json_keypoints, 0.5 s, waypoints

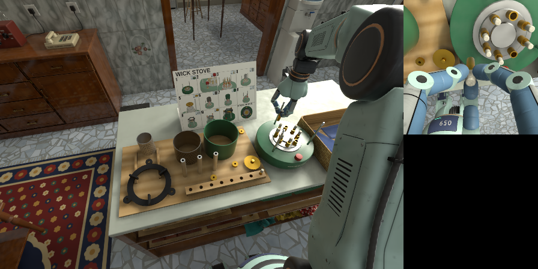R 486 -219 1059, 0 0 -100, -65 -76 0, 7, tips 0 -11 146, 10 5 146, -10 6 147. Base. Head -12 50. Camera 47 194 1534, 63 -13 -77, -21 -98 0
{"arm": {"points": [486.7, -219.2, 1178.7, 494.8, -208.5, 1058.7, 477.4, -228.8, 1058.7], "thumb": [0.0, -11.2, 146.4], "index": [9.6, 5.4, 146.2], "middle": [-10.2, 6.2, 146.5]}, "base": [0.0, 0.0, 0.000], "head": [-0.211, 0.872]}

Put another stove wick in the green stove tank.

{"arm": {"points": [517.2, -303.4, 1117.9, 524.4, -296.7, 997.9, 509.2, -309.6, 997.9], "thumb": [0.0, -3.0, 142.6], "index": [-0.4, -0.5, 140.4], "middle": [0.1, -0.3, 140.5]}, "base": [0.0, -1.0, 0.000]}
